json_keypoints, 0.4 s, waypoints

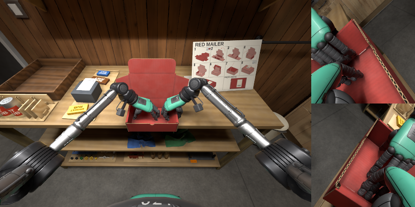R 470 -85 894, 0 -10 -100, 1 100 -10, 32, tips 15 21 124, 21 68 126, 4 68 125, -13 68 121, -28 71 109. L 480 51 878, 6 4 -100, -1 100 4, 96, tips 15 11 123, 21 -104 125, 3 -108 125, -13 -105 122, -28 -103 103. Base. Head 0 45. Camera 96 -1 1402, 68 0 -73, 0 -100 0
{"right": {"points": [470.2, -73.7, 1013.1, 469.7, -110.9, 896.2, 470.3, -59.6, 891.2], "thumb": [14.7, 21.5, 124.4], "index": [20.8, 68.0, 125.6], "middle": [3.8, 68.1, 125.0], "ring": [-12.7, 68.5, 121.1], "little": [-27.5, 70.7, 109.3]}, "left": {"points": [472.7, 45.9, 997.9, 479.3, 108.7, 880.6, 480.9, -7.2, 875.9], "thumb": [14.9, 10.8, 123.4], "index": [21.4, -103.6, 125.0], "middle": [3.2, -107.5, 124.5], "ring": [-12.6, -105.0, 122.0], "little": [-27.8, -102.8, 103.1]}, "base": [0.0, 0.0, 0.000], "head": [-0.001, 0.785]}

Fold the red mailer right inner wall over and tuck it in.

{"right": {"points": [469.9, -70.8, 1009.9, 469.4, -109.5, 893.6, 470.0, -59.5, 887.8], "thumb": [15.6, 27.8, 124.0], "index": [20.8, 69.2, 125.0], "middle": [3.8, 71.7, 125.5], "ring": [-12.7, 67.8, 121.1], "little": [-27.5, 69.8, 109.2]}, "left": {"points": [472.7, 46.8, 990.5, 478.1, 107.8, 874.7, 479.3, 3.0, 867.2], "thumb": [15.0, 10.0, 123.5], "index": [21.3, -103.6, 125.3], "middle": [5.2, -94.4, 126.5], "ring": [-12.6, -105.2, 122.0], "little": [-27.8, -103.2, 102.9]}, "base": [-0.1, 0.0, 0.000], "head": [-0.003, 0.785]}
